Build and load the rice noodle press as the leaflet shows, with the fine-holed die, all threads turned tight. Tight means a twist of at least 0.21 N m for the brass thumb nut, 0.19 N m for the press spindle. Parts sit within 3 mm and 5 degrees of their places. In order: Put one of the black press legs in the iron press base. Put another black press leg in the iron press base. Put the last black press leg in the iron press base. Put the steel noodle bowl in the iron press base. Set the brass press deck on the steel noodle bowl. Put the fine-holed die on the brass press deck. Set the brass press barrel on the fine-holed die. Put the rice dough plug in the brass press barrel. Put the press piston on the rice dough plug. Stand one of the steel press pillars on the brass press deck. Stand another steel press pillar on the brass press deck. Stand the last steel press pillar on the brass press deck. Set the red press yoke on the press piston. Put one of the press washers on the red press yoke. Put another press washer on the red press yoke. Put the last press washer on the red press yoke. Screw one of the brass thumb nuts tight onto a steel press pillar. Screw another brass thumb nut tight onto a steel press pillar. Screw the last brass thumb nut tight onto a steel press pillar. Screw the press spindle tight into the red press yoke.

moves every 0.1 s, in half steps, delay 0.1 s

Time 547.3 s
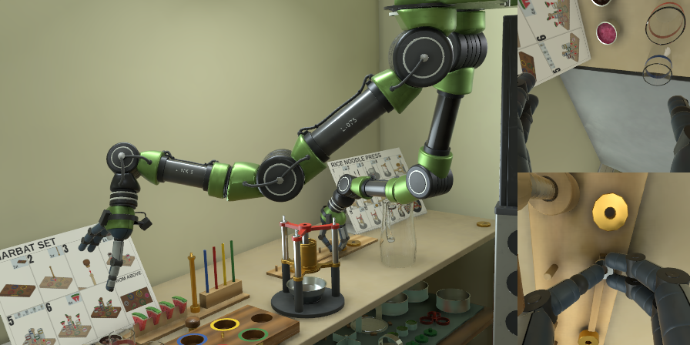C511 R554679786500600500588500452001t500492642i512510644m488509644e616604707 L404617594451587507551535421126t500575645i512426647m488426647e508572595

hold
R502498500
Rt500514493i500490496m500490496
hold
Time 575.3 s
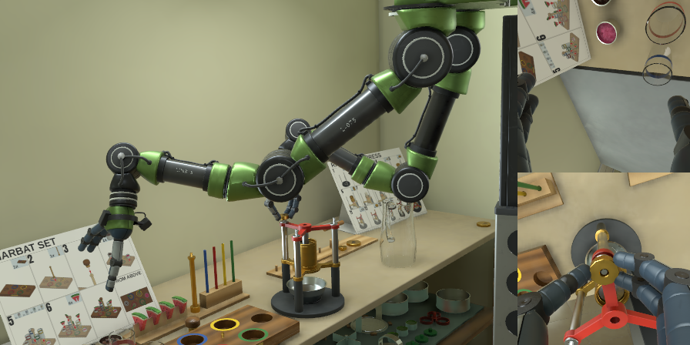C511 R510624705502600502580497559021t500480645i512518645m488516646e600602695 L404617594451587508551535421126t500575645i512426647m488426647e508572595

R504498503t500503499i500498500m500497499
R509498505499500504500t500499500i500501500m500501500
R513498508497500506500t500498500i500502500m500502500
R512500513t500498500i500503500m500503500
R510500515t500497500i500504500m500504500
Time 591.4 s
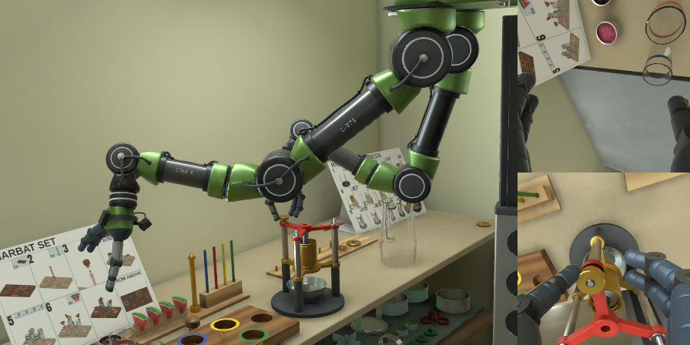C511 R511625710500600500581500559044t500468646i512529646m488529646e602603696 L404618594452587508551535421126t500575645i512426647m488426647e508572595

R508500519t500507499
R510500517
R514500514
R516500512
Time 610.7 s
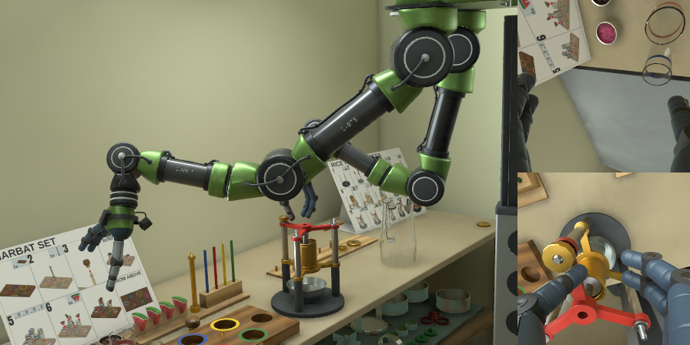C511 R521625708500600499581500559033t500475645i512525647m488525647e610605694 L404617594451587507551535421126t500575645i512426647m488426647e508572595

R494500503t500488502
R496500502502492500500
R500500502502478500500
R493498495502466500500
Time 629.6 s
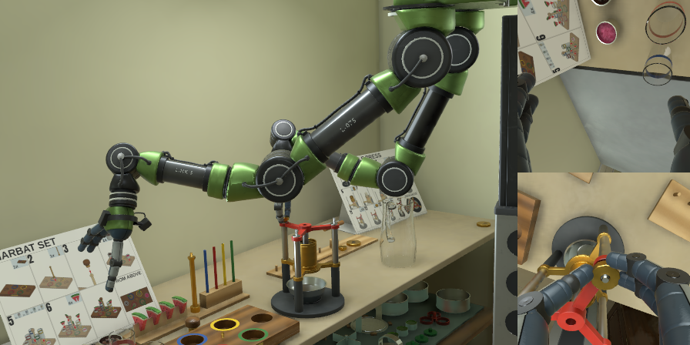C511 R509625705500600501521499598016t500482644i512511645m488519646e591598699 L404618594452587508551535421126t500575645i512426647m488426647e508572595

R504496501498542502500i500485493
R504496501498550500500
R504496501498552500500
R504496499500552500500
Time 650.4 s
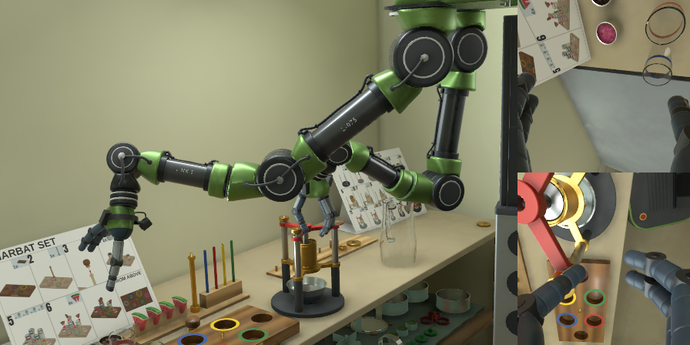C511 R529624665500600500583500444039t500473645i512528646m488529646e616606683 L404617594451587507551535421126t500575645i512426647m488426647e508572595

R496500486t500496500
R494498487t500496501
R492498487t500495501
R492498485
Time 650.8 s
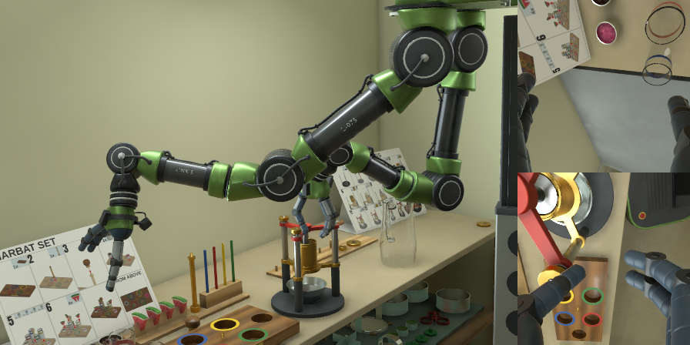C511 R529624663500600500583500444039t500472645i512528646m488529646e616606683 L404617594451587507551535421126t500575645i512426647m488426647e508572595

R490500487t500494501
R491500489
R489500493t500494501
R487500496t500494501
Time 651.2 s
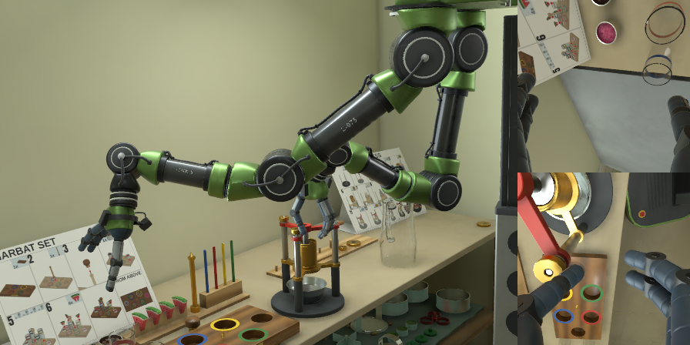C511 R527624661500600500583500444041t500471645i512528646m488529646e614606682 L404617594451587508551535422126t500575645i512426647m488426647e508572595

R486500500t500494501
R484500500t500493501
R484500502
R482500502
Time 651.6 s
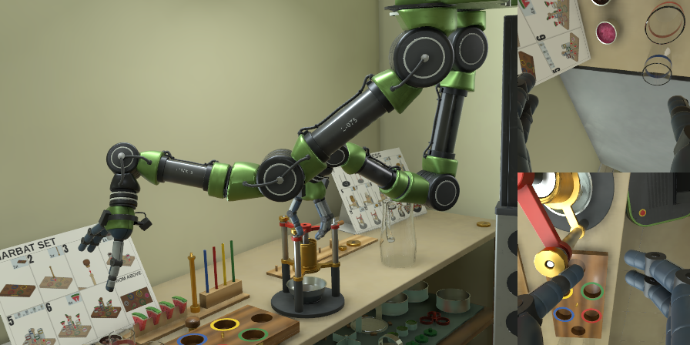C511 R525624660500600500583500445041t500471645i512528646m488529646e612605681 L404617594451587508551535422126t500575645i512426647m488426647e508572595

R485500506t500493501
R485500510t500493501
R487500512t500493501
R490500513
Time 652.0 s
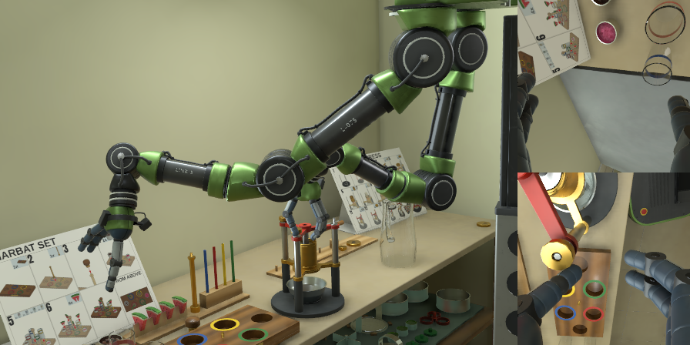C511 R523624659500600500583500445043t500469646i512528646m488529646e610605680 L404618594451587508551535422126t500575645i512426647m488426647e508572595

R490500513
R492500513t500497500
R492500513t500499500
R494498515
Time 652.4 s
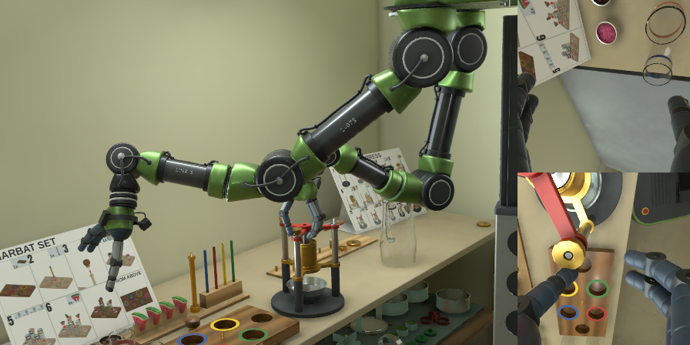C511 R520624661500600499583500445047t500465646i512528646m488529646e609604680 L404618594452587508551535421126t500575645i512426647m488426647e508572596

R496498517t500501499
R500498518t500502499
R502498518
R503498520t500502500
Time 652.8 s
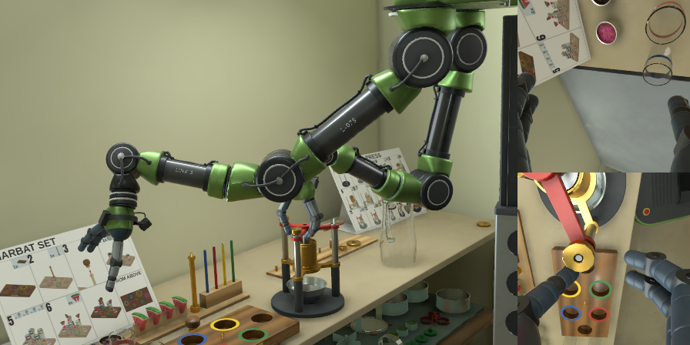C511 R519624663500600499583500445046t500466646i512528646m488529646e608604681 L404618594452587508551535421126t500575645i512426647m488426647e508572595

R505498520t500503500
R505498520
R508500517t500504500
R512500515
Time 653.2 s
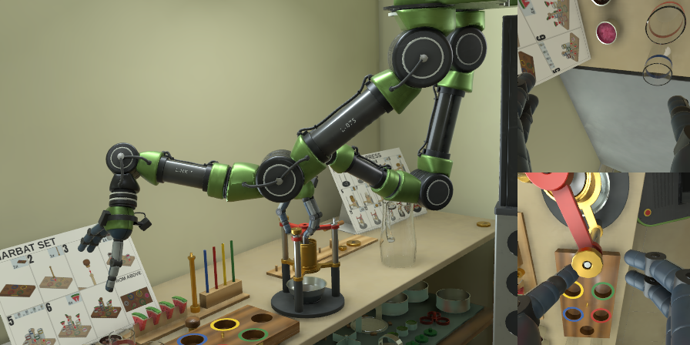C511 R519624666500600499583500445045t500467646i512528646m488529646e609605681 L404618594452587508551535421126t500575645i512426647m488426647e508572595

R514500514t500504499
R516500512t500505499
R518500512
R518500512t500506499
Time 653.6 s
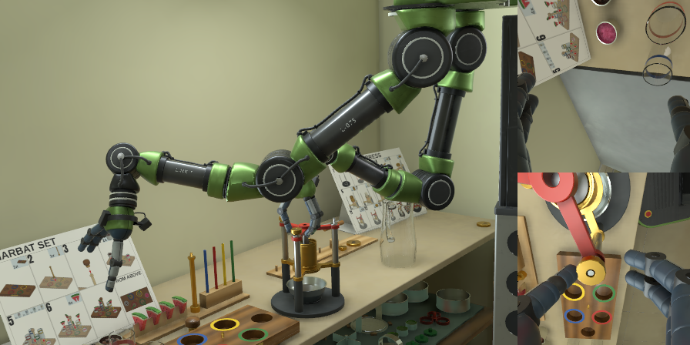C511 R520624668499600499583500445045t500467646i512528646m488529646e610605682 L404618594452587508551535421126t500575645i512426647m488426647e508572595

R520500512t500507499
R519500508
R520500501t500508499
R520500497
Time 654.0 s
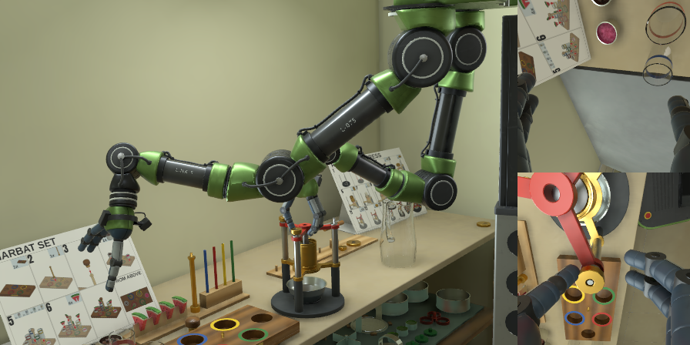C511 R522624670499600500583500444045t500467646i512528646m488529646e612605683 L404618594452587507551535421126t500575645i512426647m488426647e508572595

R520500495t500508499
R519500493
R521500493t500509498
R519498492
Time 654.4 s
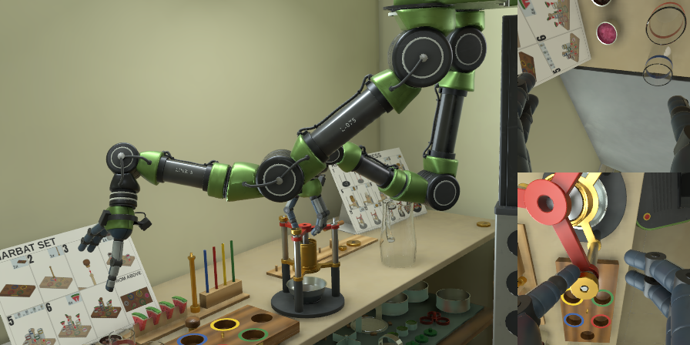C511 R524624670499600500583500444044t500467646i512528646m488529646e614606683 L404618594452587507551535421126t500575645i512426647m488426647e508572595

R517498488
R512498486t500506499
R510498485t500503500
R508498485
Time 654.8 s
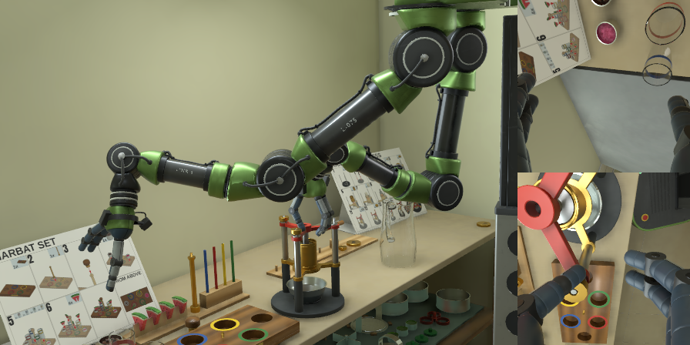C511 R527624669500600500583500444038t500474644i512528646m488529646e616606684 L404617594451587507551535421126t500575645i512426647m488426647e508572595

R508500485t500499500
R508500485t500497501
R508500485t500496501
R504500485t500495501
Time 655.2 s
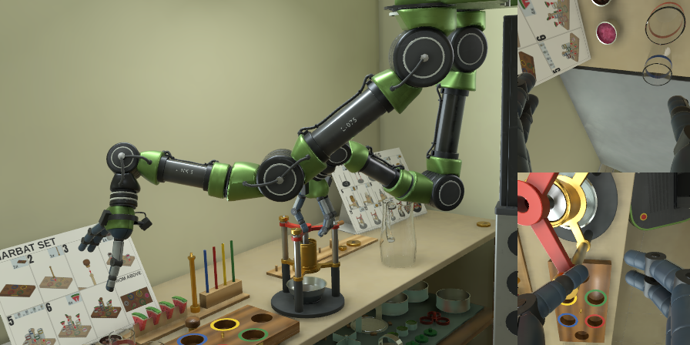C511 R528624666499600500583500444036t500475644i512528646m488529646e617606683 L404617594451587507551535421126t500575645i512426647m488426647e508572595

R500500486t500495501
R498500484t500495501
R496500484t500495501
R494500485t500494501
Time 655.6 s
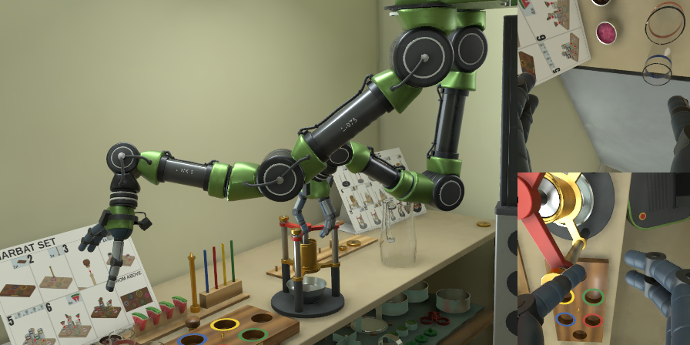C511 R529624664500600500583500444039t500473645i512528646m488529646e616606683 L404617594451587507551535421126t500575645i512426647m488426647e508572595

R494500485t500494501
R492500485
R491500489t500493501
R487500494
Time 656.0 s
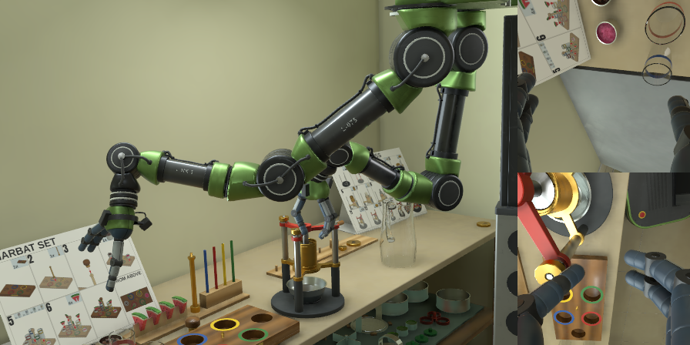C511 R528624661500600500583500444040t500471645i512528646m488529646e615606682 L404617594451587508551535421126t500575645i512426647m488426647e508572595

R485500496
R486500498t500493500
R484500498
R484500500
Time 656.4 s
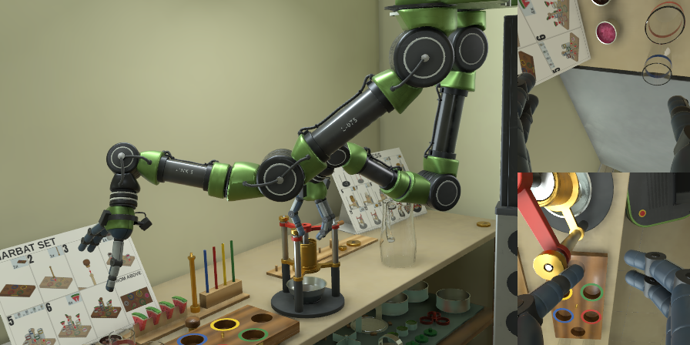C511 R526624660500600500583500445041t500471645i512528646m488529646e613605681 L404617594451587508551535422126t500575645i512426647m488426647e508572595

R484500502t500492501
R487500506
R487500508
R487500512t500492501
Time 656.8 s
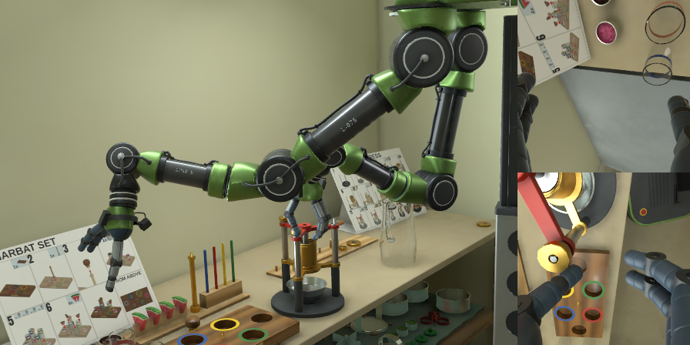C511 R524624659500600500583500445042t500470645i512528646m488529646e611605680 L404618594451587508551535422126t500575645i512426647m488426647e508572595

R487500512t500493501
R488500514
R490500513t500496501
R492498513t500498500
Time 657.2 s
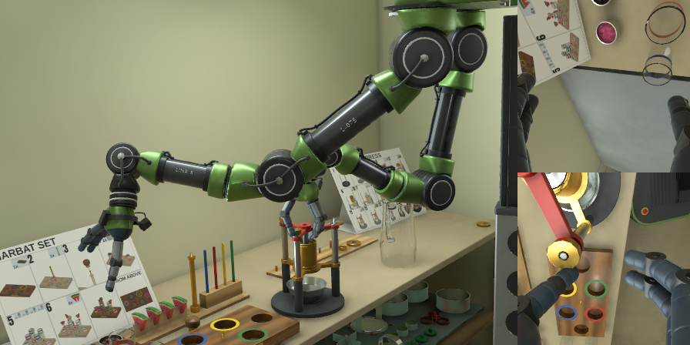C511 R521624660500600499583500445046t500465646i512528646m488529646e609605680 L404618594452587508551535421126t500575645i512426647m488426647e508572596

R494498515t500500501
R496498517t500501500
R498500516t500502500
R500500518t500502499
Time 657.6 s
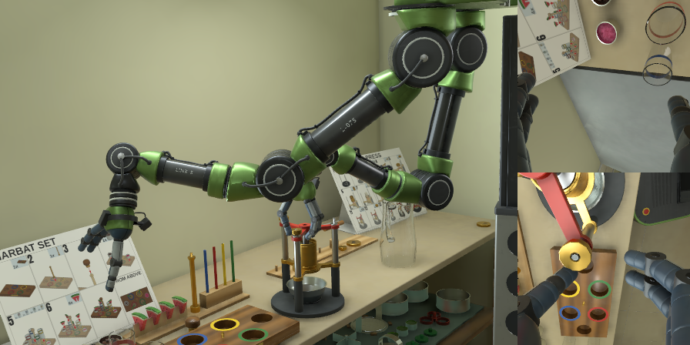C511 R520624662500600499583500445047t500465646i512528646m488529646e608604680 L404618594452587508551535421126t500575645i512426647m488426647e508572596

R500500518t500503499
R503498520
R504498518t500503500
R508498517t500503500
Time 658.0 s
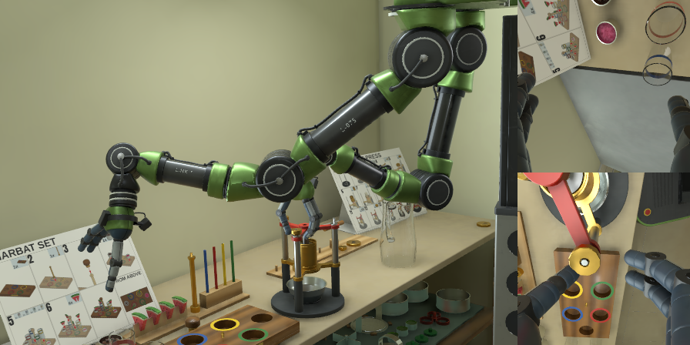C511 R519624665500600499583500445045t500467646i512528646m488529646e609604681 L404618594452587508551535421126t500575645i512426647m488426647e508572595

R512500515t500504500
R514500514
R516500514
R516500514t500505499
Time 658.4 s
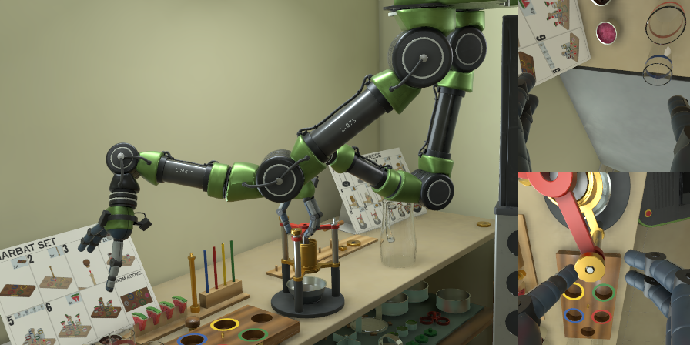C511 R519624667499600499583500445045t500467646i512528646m488529646e610605682 L404618594452587508551535421126t500575645i512426647m488426647e508572595

R516500514t500506499
R517500510
R519500506t500507498
R520500501
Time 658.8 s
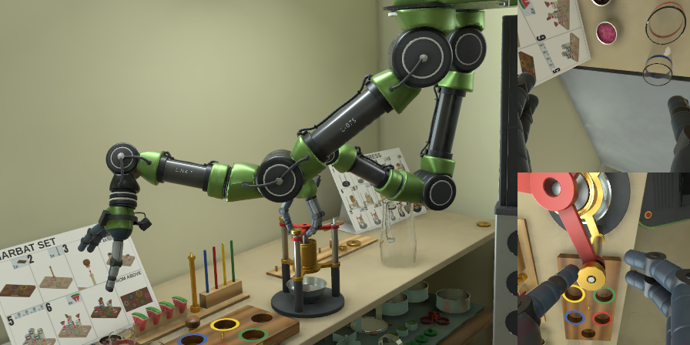C511 R521624669499600499583500445045t500467646i512528646m488529646e611605683 L404618594452587507551535421126t500575645i512426647m488426647e508572595

R522500499t500507498
R522498497t500508498
R522498497t500509499
R520498495
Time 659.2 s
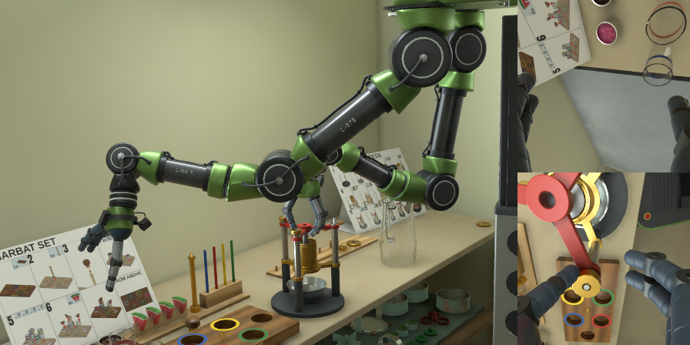C511 R524625670499600500583500444045t500467645i512528646m488529646e614606683 L404618594452587507551535421126t500575645i512426647m488426647e508572595

R519498492t500509499
R517498488t500508499
R512500486t500506499
R510500485t500504499
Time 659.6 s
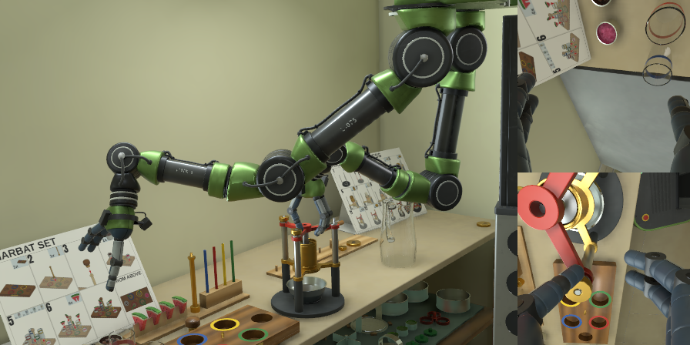C511 R527624669500600500583500444040t500472645i512528646m488529646e616606684 L404617594451587507551535421126t500575645i512426647m488426647e508572595

R510500485t500502499
R510498485t500499500
R510498485t500497500
R508500485t500496501
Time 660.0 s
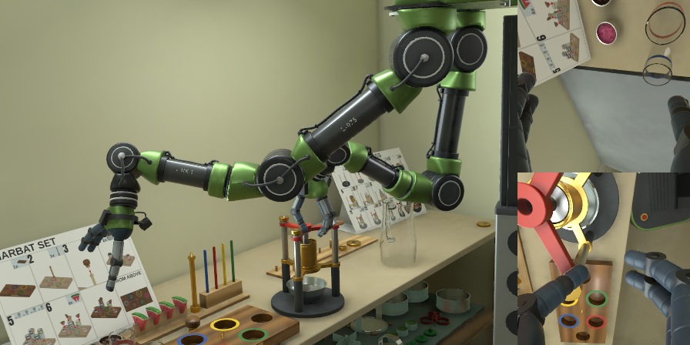C511 R528624667499600500583500444036t500476644i512528646m488529646e617606684 L404617594451587507551535421126t500575645i512426647m488426647e508572595

R504500485t500496501
R502500486t500496501
R500500484t500495501
R498500484t500495501
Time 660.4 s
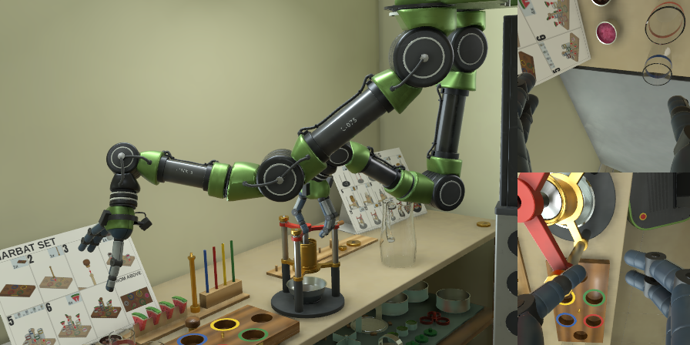C511 R529624665499600500583500444039t500473645i512528646m488529646e617606683 L404617594451587507551535421126t500575645i512426647m488426647e508572595

R496500482t500495501
R496500484t500495501
R492500487t500494501
R491500489
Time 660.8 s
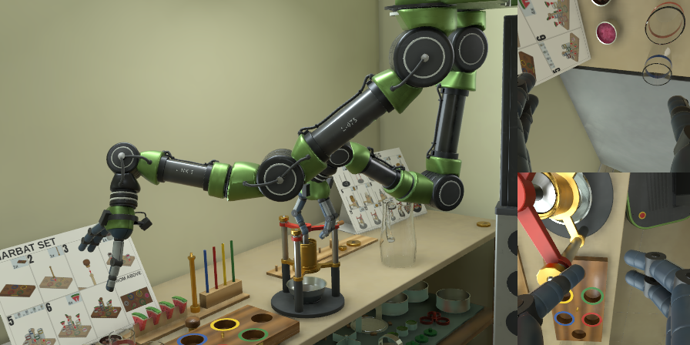C511 R529624662500600500583500444040t500472645i512528646m488529646e616606683 L404617594451587507551535421126t500575645i512426647m488426647e508572595

R487500492t500494501
R485500494
R485500494t500493501
R485500496
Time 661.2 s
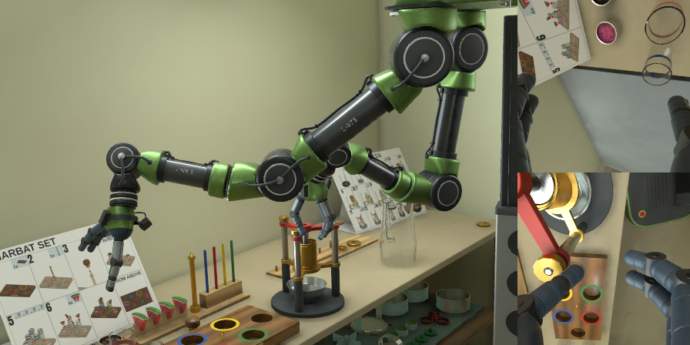C511 R527624660500600500583500444040t500471645i512528646m488529646e614605682 L404617594451587508551535422126t500575645i512426647m488426647e508572595

R485500496t500492501
R484500500t500492501
R484500504
R487500508t500493501
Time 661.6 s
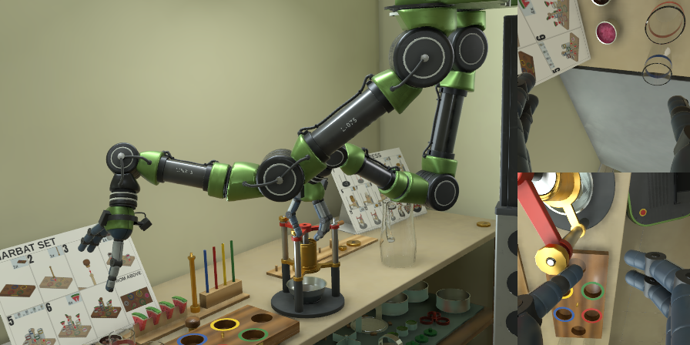C511 R525624659500600500583500445042t500470645i512528646m488529646e612605681 L404618594451587508551535422126t500575645i512426647m488426647e508572595

R487500510
R487500512
R487500512
R487500512
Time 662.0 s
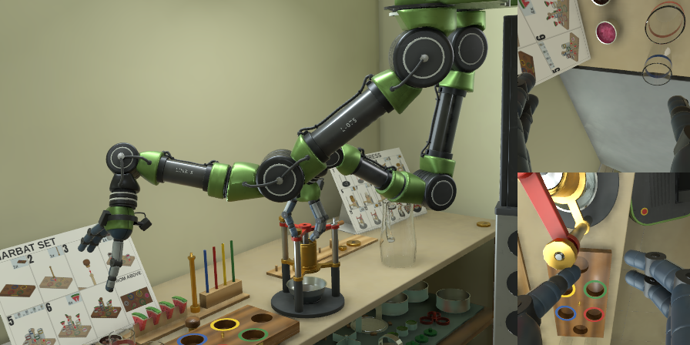C511 R522625660500600500583500445044t500467646i512528646m488529646e610605680 L404618594451587508551535422126t500575645i512426647m488426647e508572595

R492500513t500497500
R494498515t500499500
R498498516
R498498516t500501500
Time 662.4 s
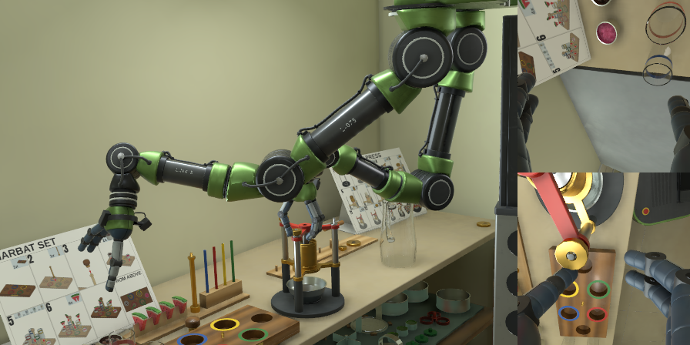C511 R520625661500600499583500445047t500465646i512528646m488529646e609604680 L404618594452587508551535421126t500575645i512426647m488426647e508572596

R498498518t500502499
R498498518
R500498518t500503499
R504498518t500503500
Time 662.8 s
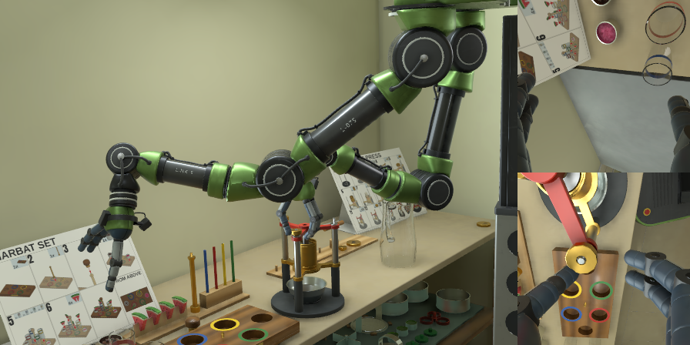C511 R519625664500600499583500445046t500466646i512528646m488529646e609604681 L404618594452587508551535422126t500575645i512426647m488426647e508572595

R508500515t500503500
R512500515t500503500
R514500514t500504500
R514500514
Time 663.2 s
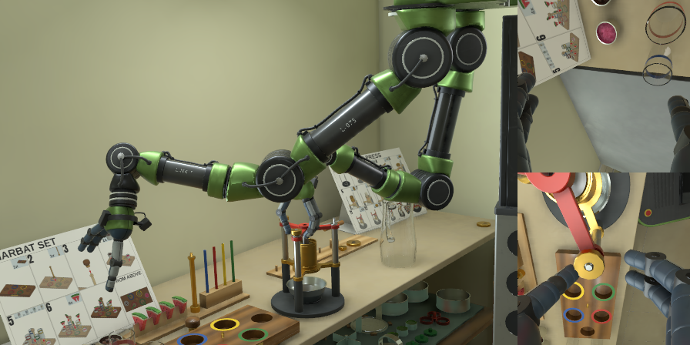C511 R519625666499600499583500445045t500467646i512528646m488529646e609605682 L404618594452587508551535421126t500575645i512426647m488426647e508572595

R514500514
R516500512t500506499
R517500510
R519498506t500507499
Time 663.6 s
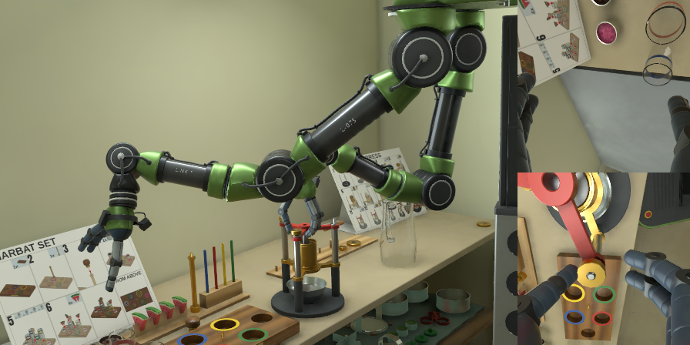C511 R520625668499600500583500445045t500467646i512528646m488529646e611605682 L404618594452587508551535421126t500575645i512426647m488426647e508572595

R521498503
R520498501t500508498
R522500501
R522500499t500509498
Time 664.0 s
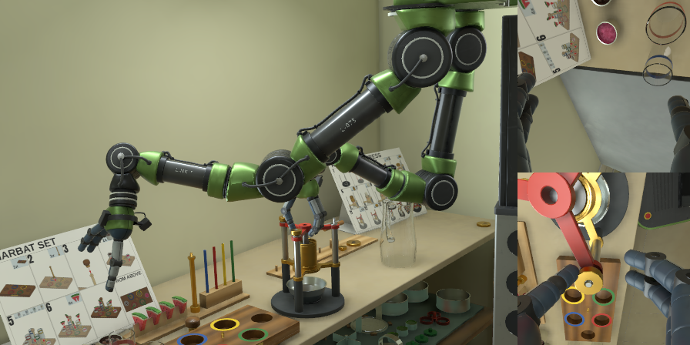C511 R523625670499600500583500444045t500467646i512528646m488529646e613605683 L404618594452587507551535421126t500575645i512426647m488426647e508572595

R522498495
R519498492t500509499
R517498488
R514498486
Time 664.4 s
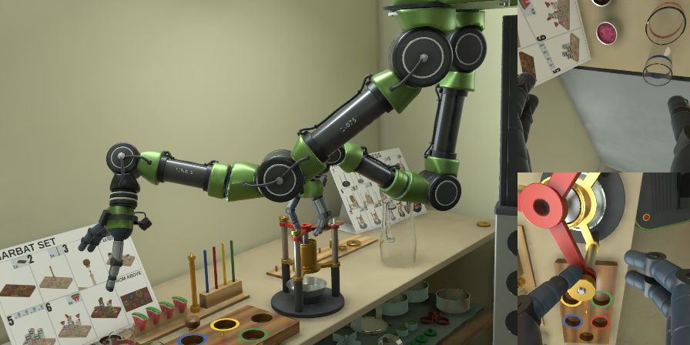C511 R526625670500600500583500444042t500470645i512528646m488529646e615606684 L404617594451587507551535421126t500575645i512426647m488426647e508572595

R512498486t500504499
R512498486
R512500486t500500499
R510500485t500498500
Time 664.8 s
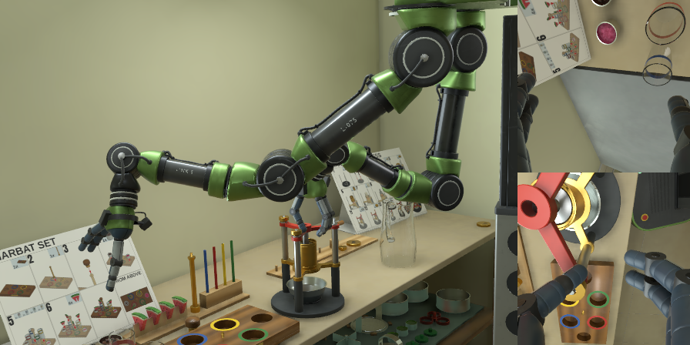C511 R528625668500600500583500444037t500475644i512528646m488529646e616606684 L404617594451587507551535421126t500575645i512426647m488426647e508572595

R506500485t500497501
R504500485t500496501
R502500484t500496501
R502500482t500495501
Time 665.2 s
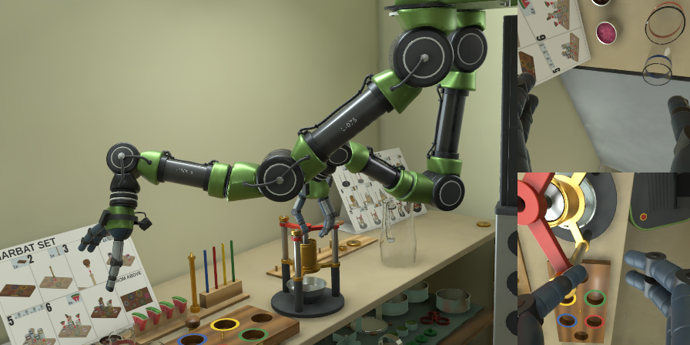C511 R529625666499600500583500444038t500474645i512528646m488529646e617606683 L404617594451587507551535421126t500575645i512426647m488426647e508572595

R500500482
R500500482t500495501
R496500484t500495501
R492500487t500494501
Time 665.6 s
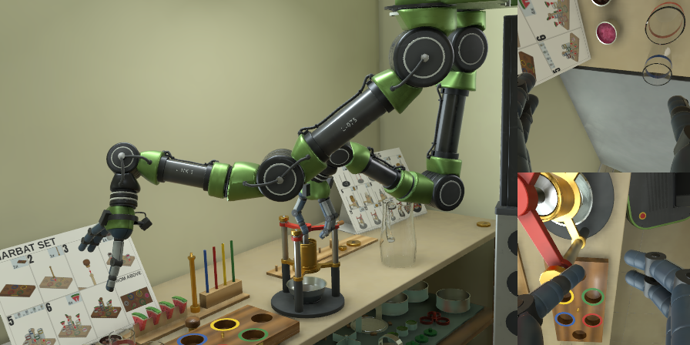C511 R529625663500600500583500444040t500472645i512528646m488529646e616606683 L404617594451587507551535421126t500575645i512426647m488426647e508572595

R491500489
R489498489t500494501
R487500492
R487500492t500493501
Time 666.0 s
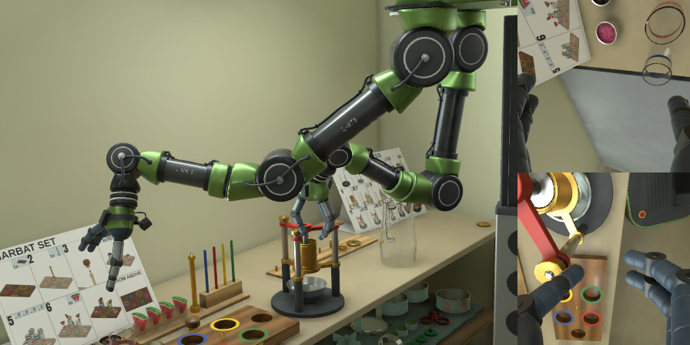C511 R528625661500600500583500444041t500471645i512528646m488529646e615606682 L404617594451587508551535422126t500575645i512426647m488426647e508572595

R487500494
R485500496
R484500500t500493501
R484500504
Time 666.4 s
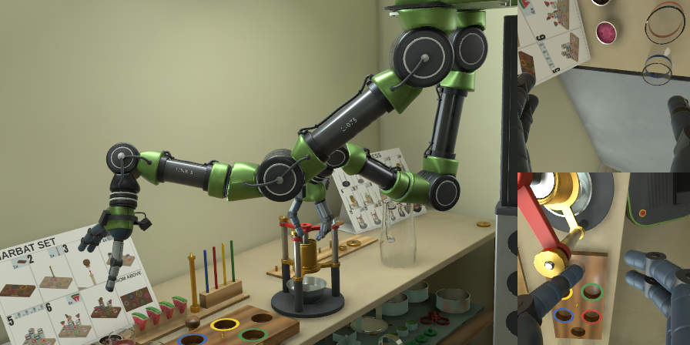C511 R526625660500600500583500445041t500470645i512528646m488529646e613605681 L404617594451587508551535422126t500575645i512426647m488426647e508572595

R487500506t500493501
R487500508
R485500510
R485500510t500493501
